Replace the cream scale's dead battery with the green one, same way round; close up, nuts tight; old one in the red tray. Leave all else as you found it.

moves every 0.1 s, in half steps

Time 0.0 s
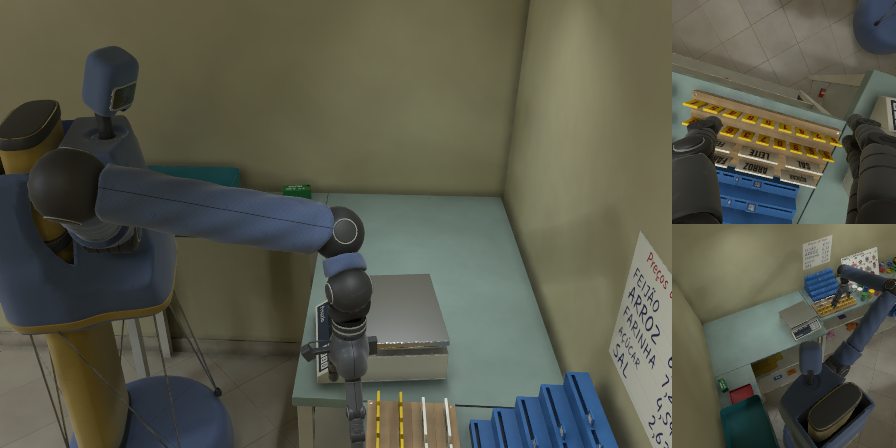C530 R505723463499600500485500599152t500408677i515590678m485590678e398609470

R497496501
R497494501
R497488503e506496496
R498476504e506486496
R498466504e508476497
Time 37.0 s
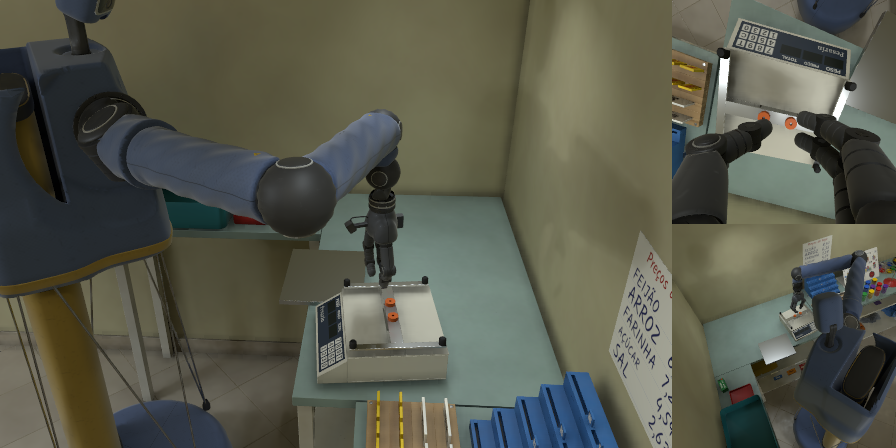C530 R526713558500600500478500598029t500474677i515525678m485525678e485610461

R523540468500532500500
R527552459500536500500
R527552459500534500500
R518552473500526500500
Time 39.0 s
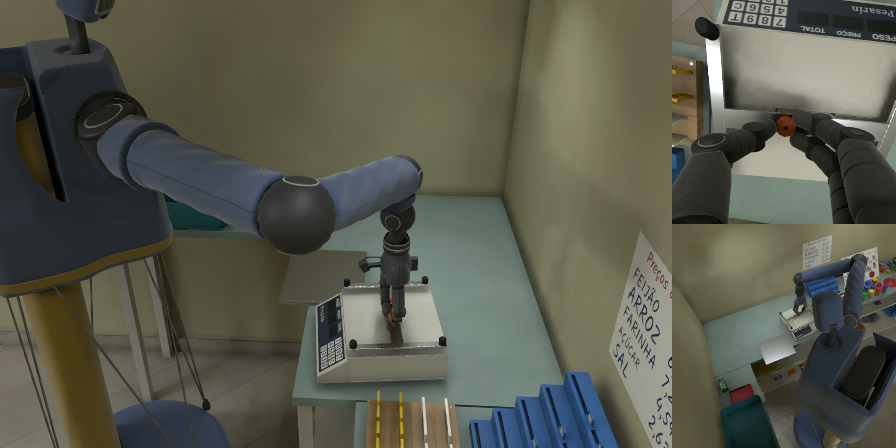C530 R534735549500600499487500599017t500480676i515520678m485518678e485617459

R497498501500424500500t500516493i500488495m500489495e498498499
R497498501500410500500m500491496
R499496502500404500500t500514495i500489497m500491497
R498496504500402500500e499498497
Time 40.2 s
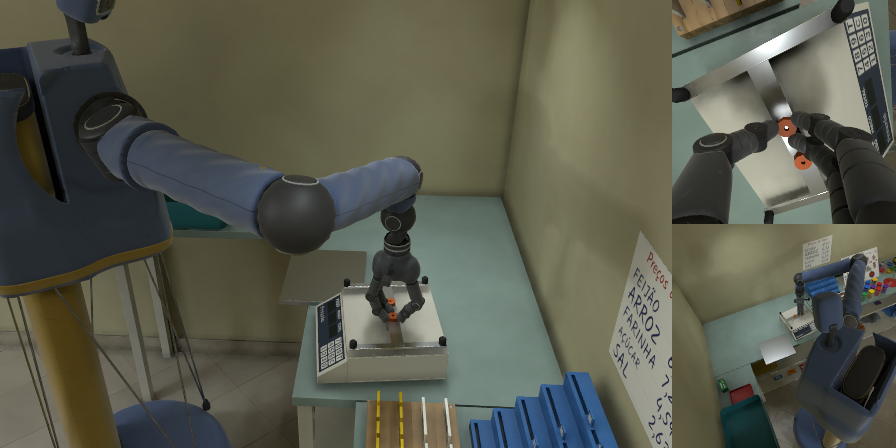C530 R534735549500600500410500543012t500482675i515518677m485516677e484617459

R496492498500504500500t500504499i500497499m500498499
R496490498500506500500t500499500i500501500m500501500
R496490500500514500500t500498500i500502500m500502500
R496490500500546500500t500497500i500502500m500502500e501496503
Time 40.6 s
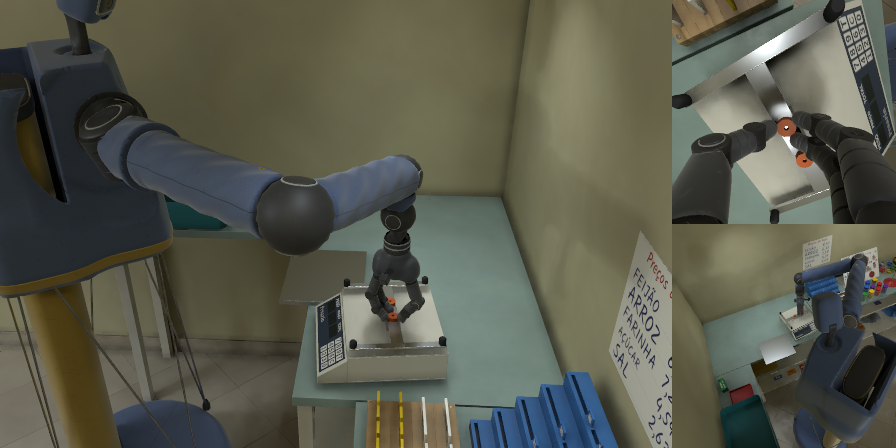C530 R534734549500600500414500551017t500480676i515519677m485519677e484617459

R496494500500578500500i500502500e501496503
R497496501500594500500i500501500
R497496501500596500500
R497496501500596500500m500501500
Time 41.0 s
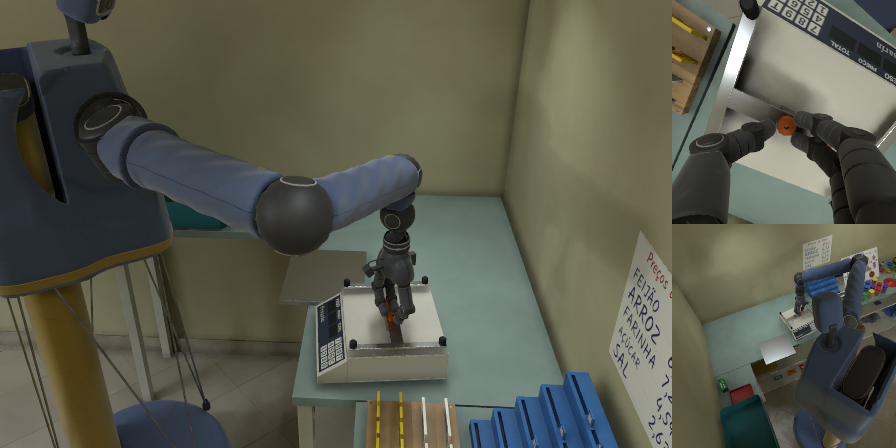C530 R534734549500600500465500594019t500478676i515521677m485520677e484617459

R496498500500596500500t500499500i500501500m500502500e500504500
R496498500500598500500t500498500i500502500
R497496503502598501500
R495496502502596501500m500501501e498504499
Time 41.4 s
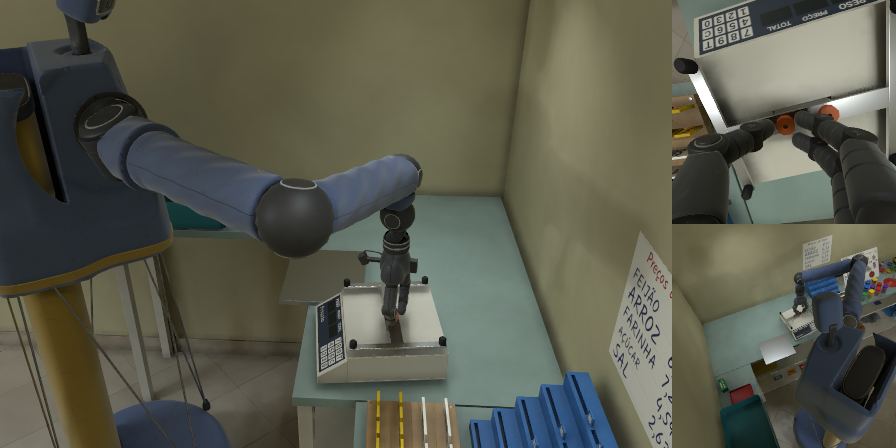C530 R534734549500600500535500593023t500477676i515522677m485522677e484618458

R495496502500596500500t500499501
R497496503500598500500i500500501
R495498502500596500500e500504500
R497498501500596500500
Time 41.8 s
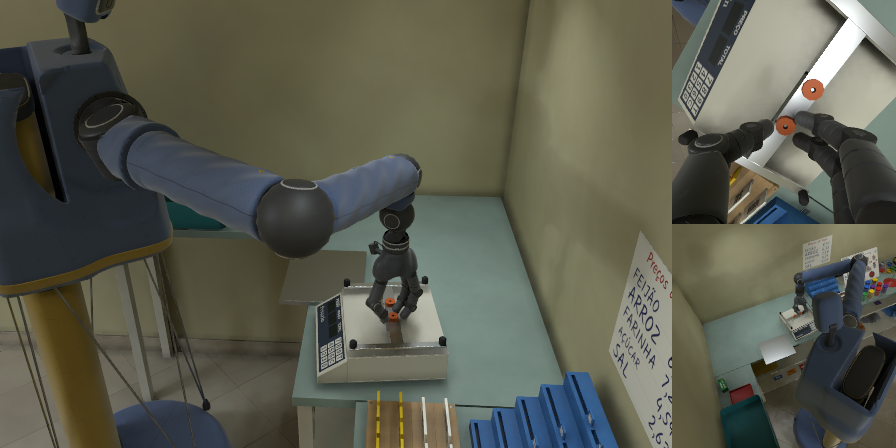C530 R533734549500600500588500548024t500476677i515523678m485522678e484618459

R497498503501596498500
R497502503500596500500e499506497
R497502503500572500500m500501500
R499498502500534500500
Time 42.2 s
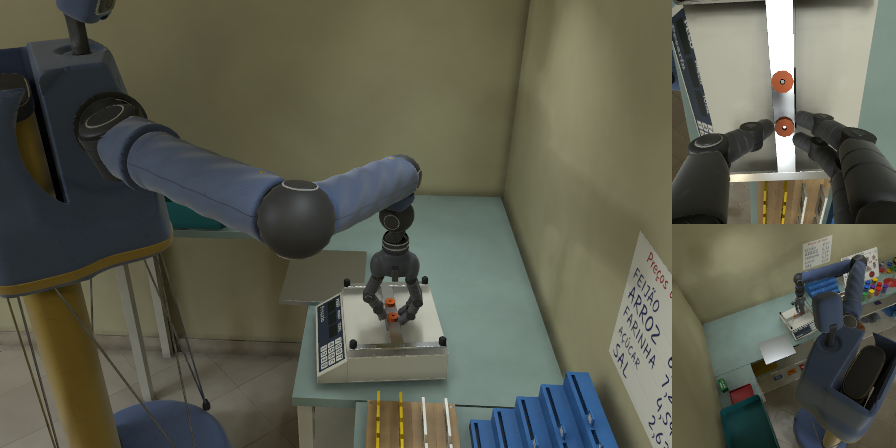C530 R533735549500600500600500491024t500476677i515523678m485523678e484619459

R497496501
hold
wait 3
R498498504
hold
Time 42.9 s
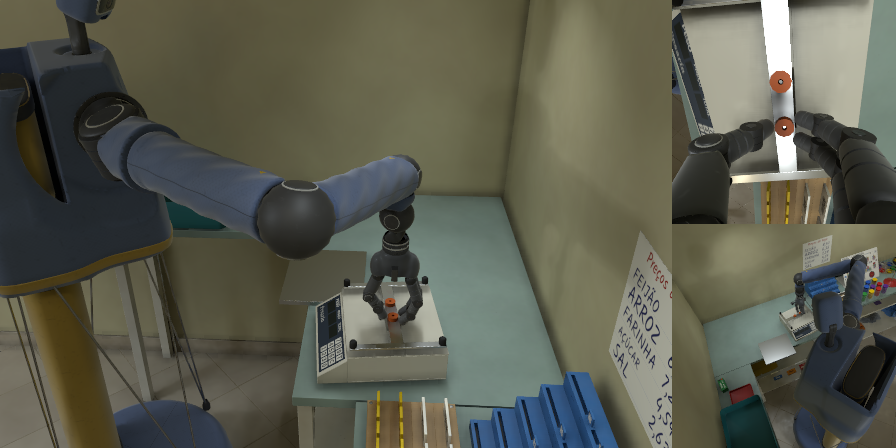C530 R533735549500600500600500491025t500476677i515523678m485523678e484619459

hold
hold
R496494500t500506500i500494500m500494500
R496494500501498498500
R496494500501494498500
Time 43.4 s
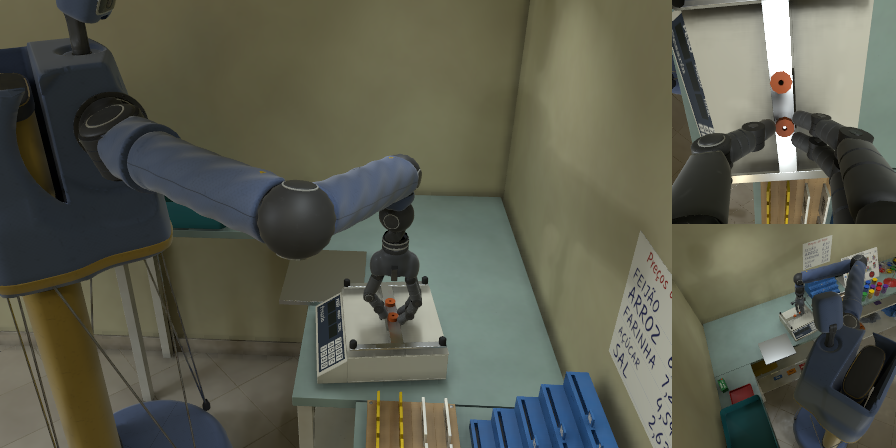C530 R533735550500600500600500491018t500478677i515519679m485519678e484619459

R498496499500490500500t500503498i500499499m500499499
R498496499500488500500t500503499i500499499m500498499
R497496501500484500500t500504499
R498496499500464500500t500503499m500499500
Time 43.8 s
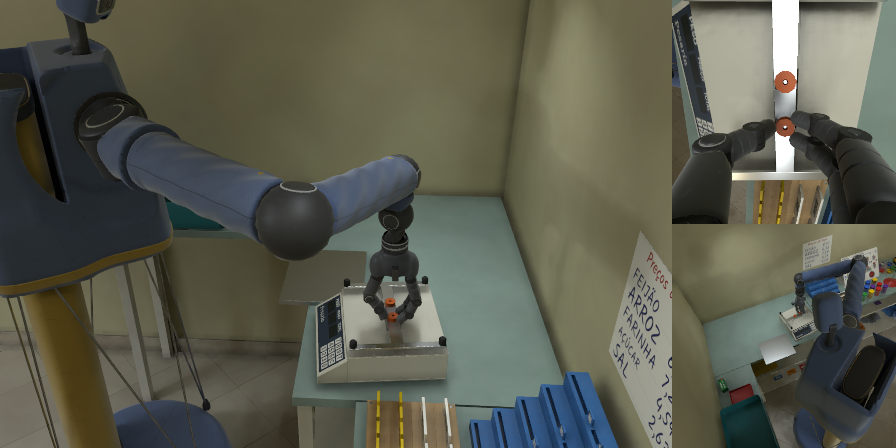C530 R533735549500600500600500500017t500479677i515518678m485518678e484619458

R498496499500440500500t500507498i500495499m500496499e498494499
R498496499498420499500t500511496i500492498m500493498
R500496500498408499500t500512495i500491497m500492497
R500496500498406499500i500491497
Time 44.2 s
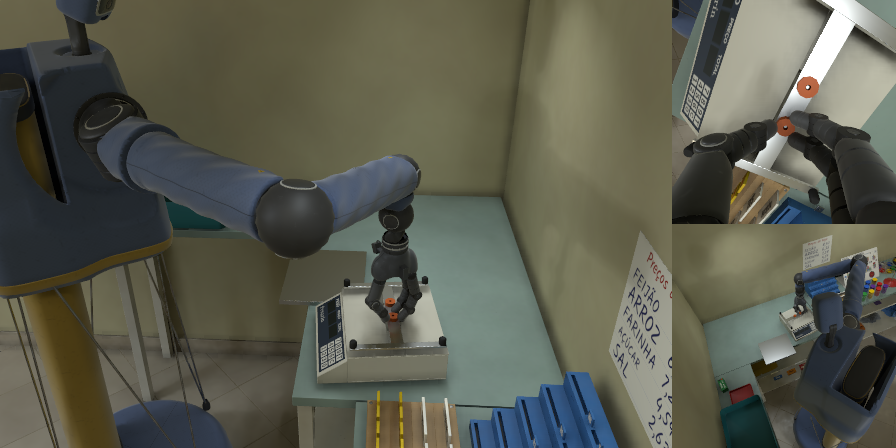C530 R533734549500600500586500552013t500480677i515516678m485515677e484618459

R500496500500404500500t500509497i500493498m500496499e497498497
R500496500500404500500t500508497i500494498m500497499
R500496500498404499500
R500498500499404497500t500507498i500494498m500498500e501496503
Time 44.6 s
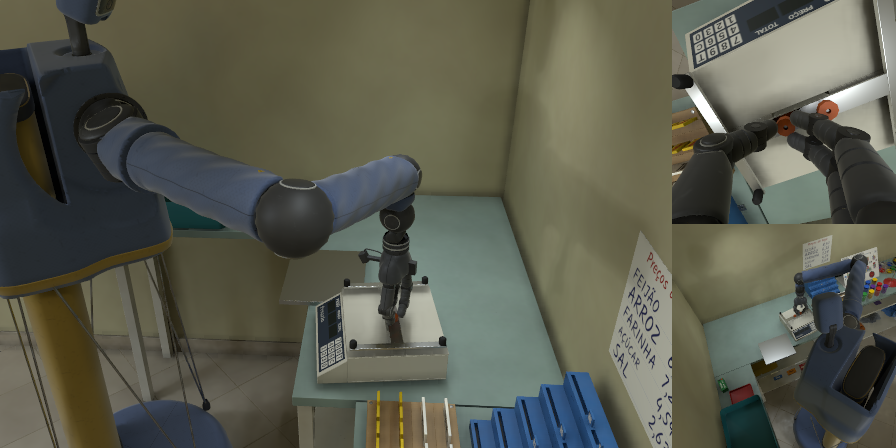C530 R533734549500600500532500595013t500481677i515517678m485515677e484618459

R499498502500404500500i500495498
R499496502500404500500t500506498
R499498502498404499500t500505498m500499499
R499498502499404497500t500504499i500496499m500499500e501496503
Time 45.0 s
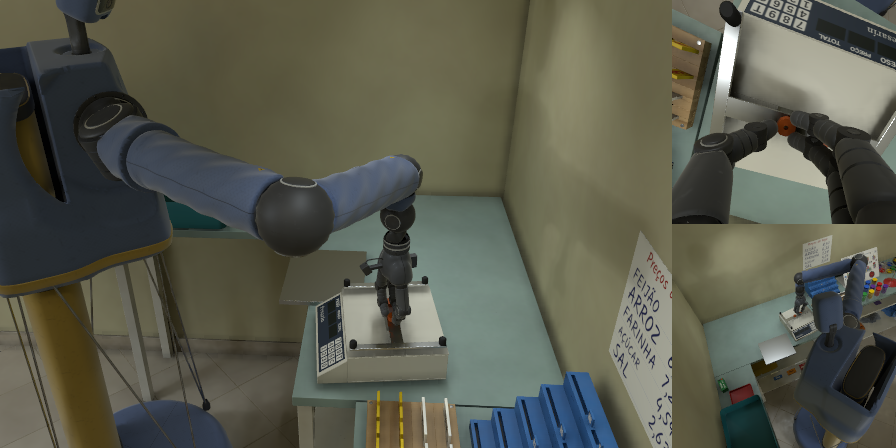C530 R534734549500600500463500593013t500481677i515517678m485516678e484617459

R499498502500404500500t500503499i500497499m500499500
R499498502500404500500t500504499i500496499
R499498502498404499500m500499500
R499498502499404497500t500503499i500496499e501496503
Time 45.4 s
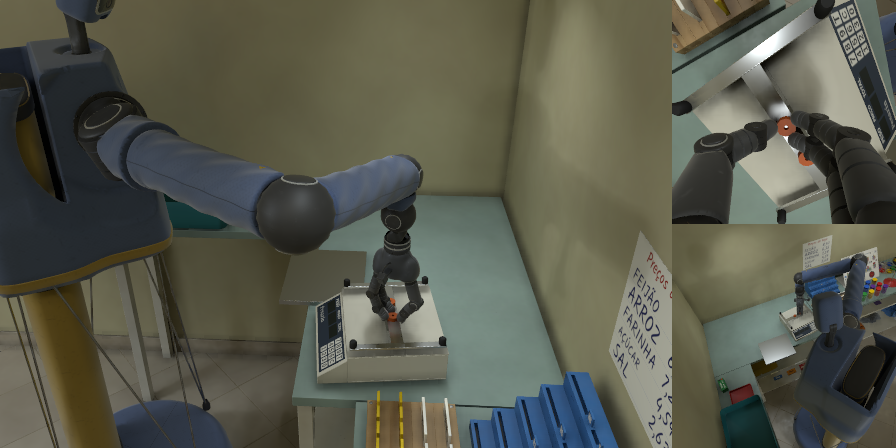C530 R534734549500600500412500547014t500481677i515518678m485516678e484617459

R497498503498402499500t500502499i500497499m500499500
R497498503498400499500m500500499
R497498501500400500500m500501500e498498499
R497498501500400500500
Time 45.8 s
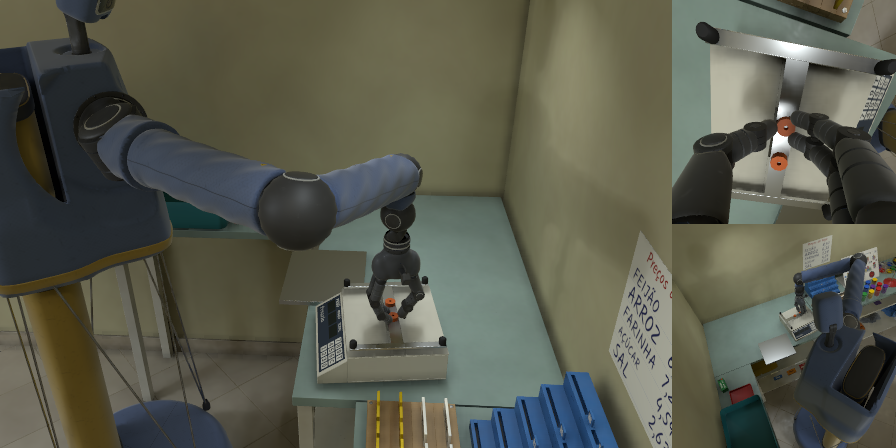C530 R534734550500600500403500476014t500480677i515517678m485517677e485615460

R497498501498400499500t500505498i500495498m500498500
R497498501499400497500t500507498i500493498m500496499e501498503
R497498501501400498500m500495499
R496498500500402500500t500507498i500493498
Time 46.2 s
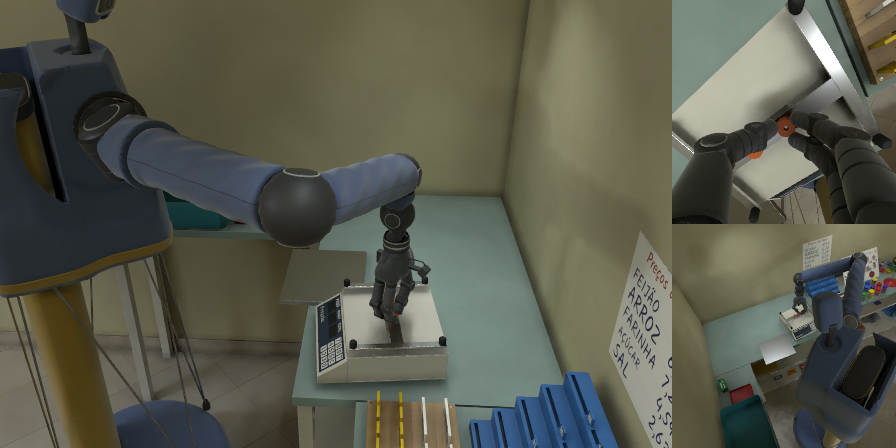C530 R534734550500600500444500417013t500481677i515517678m485516678e485614460

R496498500498402499500t500506498i500495498m500497499e500498500
R497498501498402499500t500505498m500498499
R497498501500404500500t500504499i500497499m500499500
R497498501500406500500t500503499m500499500e497498497
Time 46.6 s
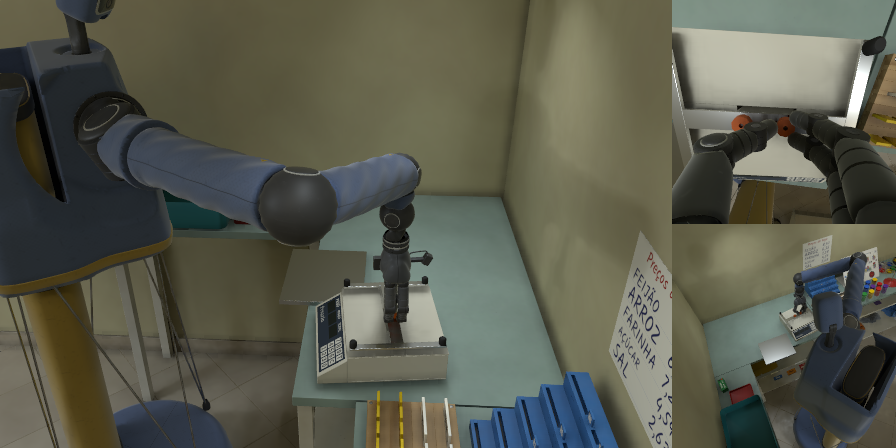C530 R534734550500600500512500401013t500481677i515516678m485516678e485614460

R496498500501404498500i500498499
R497498501499404497500t500503499m500501500e498496499
R498498499498420499500
R498498499500454500500
